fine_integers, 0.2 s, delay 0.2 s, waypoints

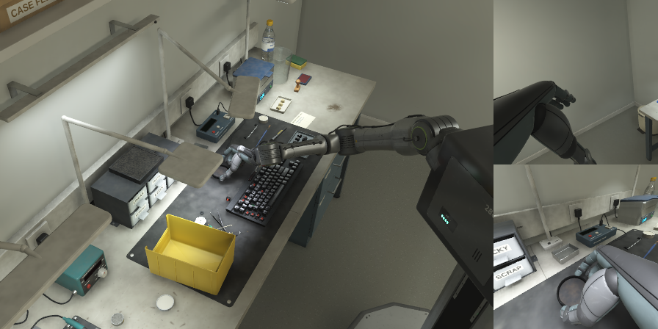R 584 -711 25, 62 -8 -78, -12 -99 0, 44, tips 18 13 148, 18 97 149, 7 53 74, -12 51 67, -26 49 61. L 431 406 555, 41 -6 -91, -73 -62 -29, 114, tips 18 13 147, 25 -124 148, 5 -124 149, -15 -125 145, -33 -123 122. Camera 960 578 1289, -26 -69 -68, -95 31 4
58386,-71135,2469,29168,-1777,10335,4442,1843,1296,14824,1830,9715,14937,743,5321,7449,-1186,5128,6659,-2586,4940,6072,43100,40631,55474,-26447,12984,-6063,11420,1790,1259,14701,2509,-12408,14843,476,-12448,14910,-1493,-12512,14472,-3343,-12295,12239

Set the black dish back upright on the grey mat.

58390,-71023,1594,29153,-1755,10271,2951,2013,2799,14719,1928,8294,14832,742,5296,7522,-1202,5162,6626,-2522,4909,6130,43071,40701,55456,-26445,12980,-6080,11420,1789,1258,14702,2509,-12407,14843,476,-12448,14911,-1493,-12512,14472,-3344,-12295,12239
